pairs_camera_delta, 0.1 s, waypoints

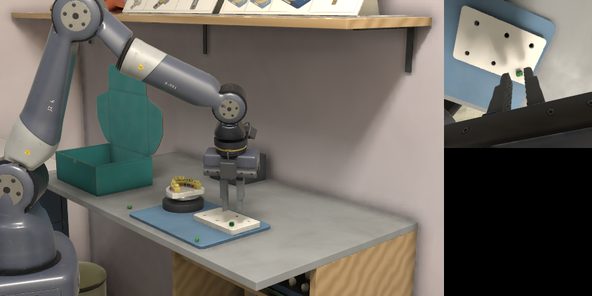R 23 120 1361, 3 94 35, 98 5 -21, 20. Camera 480, 0 -98 -22

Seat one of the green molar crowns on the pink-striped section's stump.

position x=+0 y=+18 z=+7 rotation rx=-11.7 ry=-0.5 rz=+2.4
